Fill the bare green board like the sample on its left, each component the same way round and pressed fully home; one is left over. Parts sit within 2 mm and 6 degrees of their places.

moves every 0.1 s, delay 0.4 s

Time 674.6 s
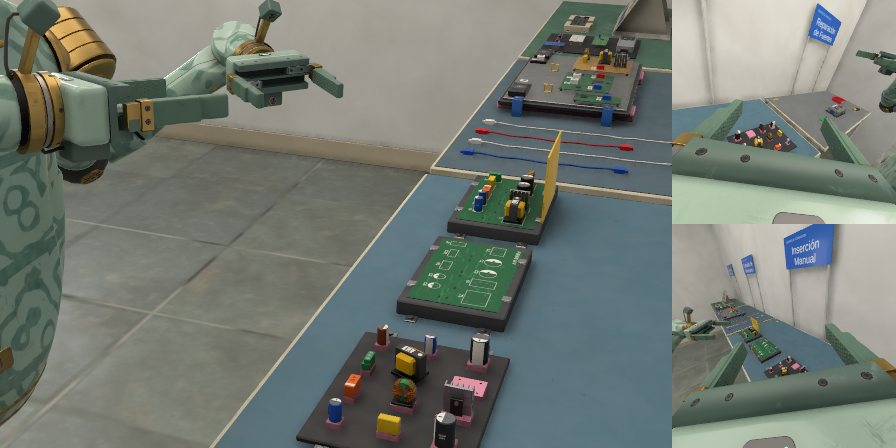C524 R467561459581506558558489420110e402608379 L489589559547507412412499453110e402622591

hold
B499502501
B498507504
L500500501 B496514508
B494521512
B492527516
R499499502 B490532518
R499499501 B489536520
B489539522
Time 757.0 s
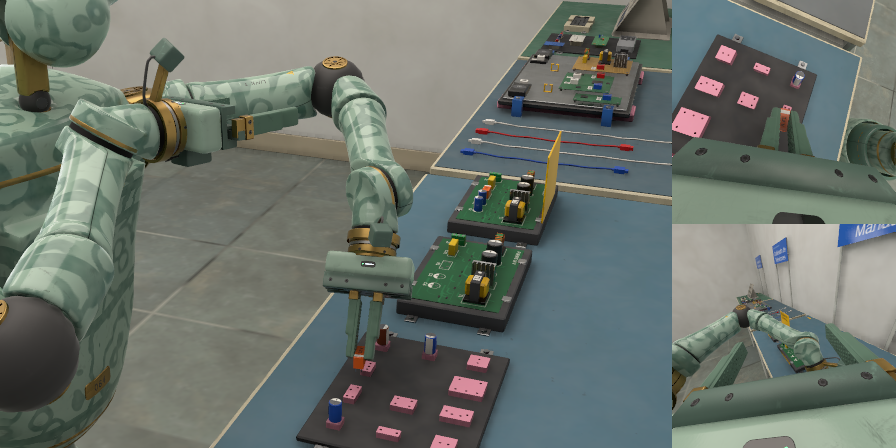C524 R477583521569506572572489432110e436602412 L509659507491579439401500515012e501600607

L520499536500463501500
L520500537501463500500
L519500538501463500500e495500506
L518500538501462500500e497495504
L518500539501462500500
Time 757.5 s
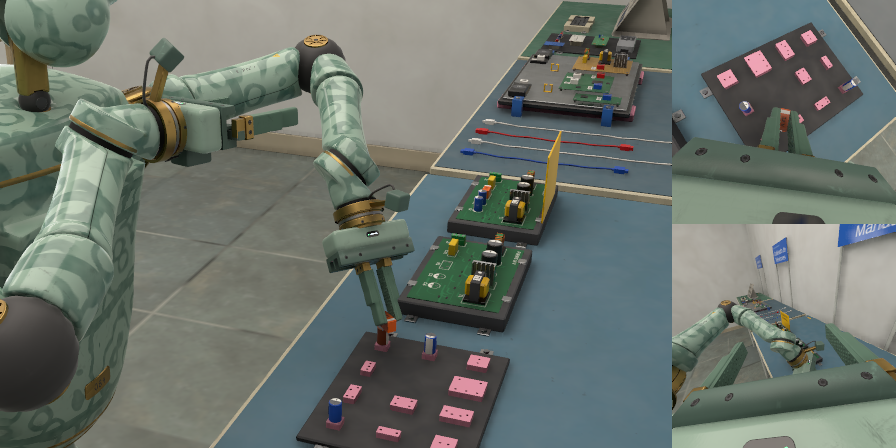C524 R477583521569506572572489432110e436602412 L520657525530579446413499451012e494595622

L517501539501463500500
L516501540501463500500
L516500540501462501500
L514500540501462501500e505493490
L513500540501463500500e504492491
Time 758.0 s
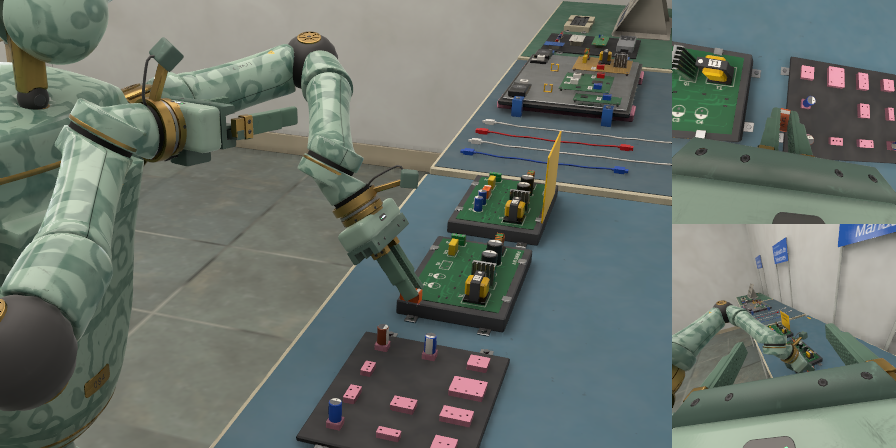C524 R477583521569506572572489432110e436602412 L530656545557579476463499407012e491594627

L513500539501463500500e505494490
L512500539501463501500
L511501539501462501500
L510500539501462501500
L509502537501463501500
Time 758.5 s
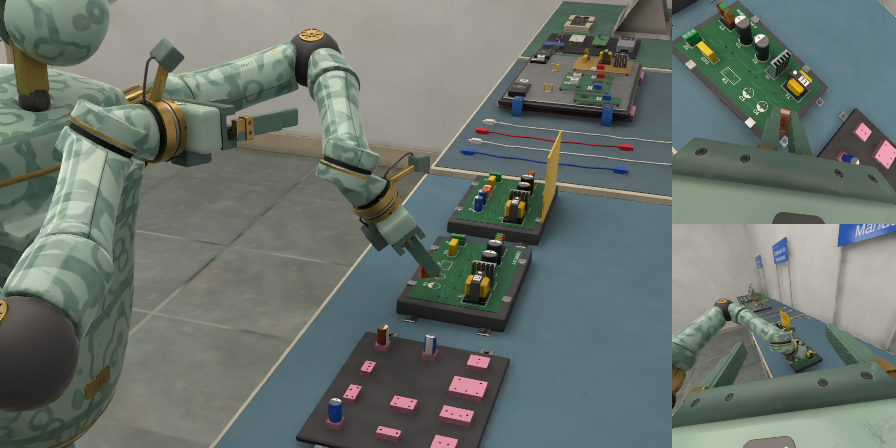C524 R477583521569506572572489432110e436602412 L539657566559579517529499404012e492592625

L508505534501466500500
L507509529500471500500
L504511519500481500500
L502511509500491500500
L500507502500497500500
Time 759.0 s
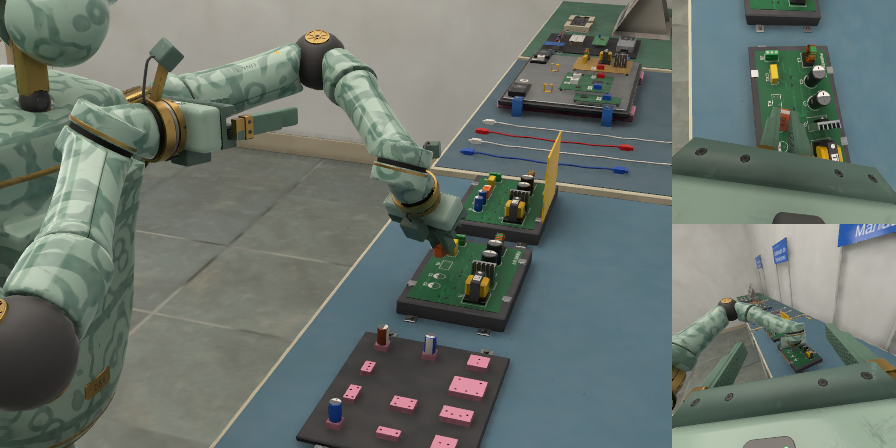C524 R477583521569506572572489432110e436602412 L545657586534580550583500444012e494592620

hold
L499500500
hold
hold
L500501500
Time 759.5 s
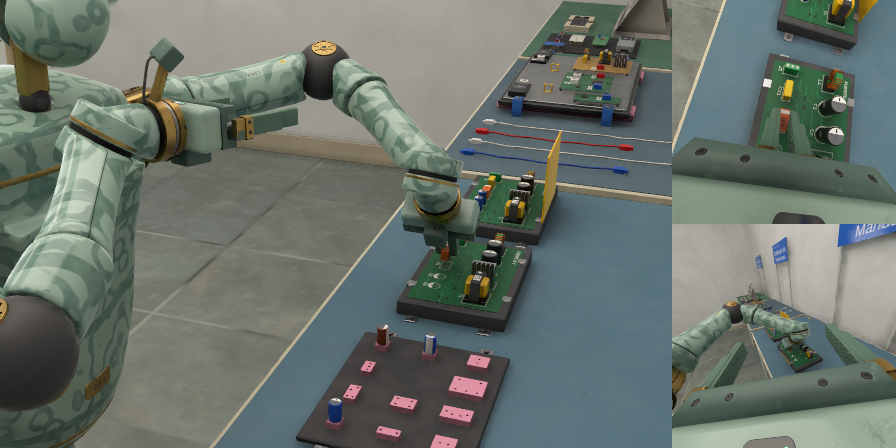C524 R477583521569506572572489432110e436602412 L547662593521580557594500466012e496596618

L500504499
L499505499
L499506500
L499508500
L499511500500500500500
L499515500
L499516500
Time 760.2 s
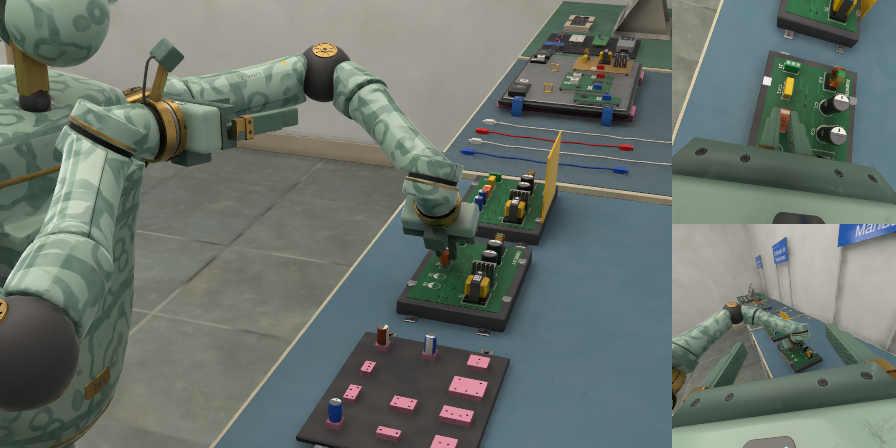C524 R477583521569506572572489432110e436602412 L547664593521580557594500466012e497597618

L499514501
hold
L499510501
L499505501
L499501500
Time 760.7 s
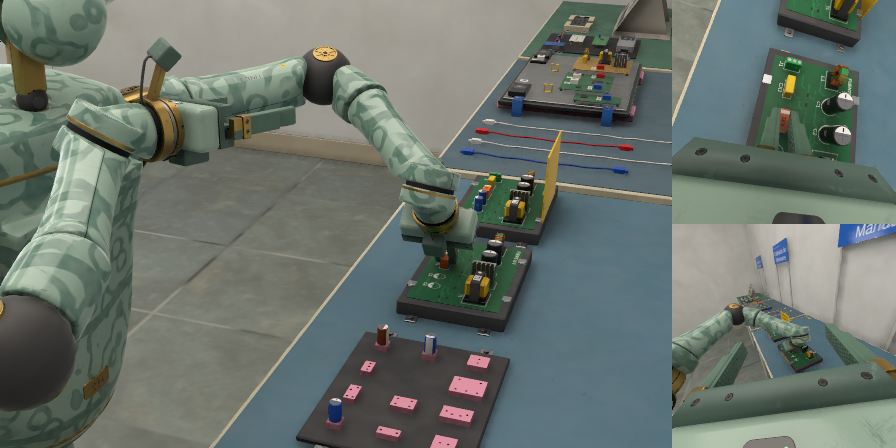C524 R477583521569506572572489432110e436602412 L547666593523578558594498466012e497598617

L499498500
hold
hold
hold
hold
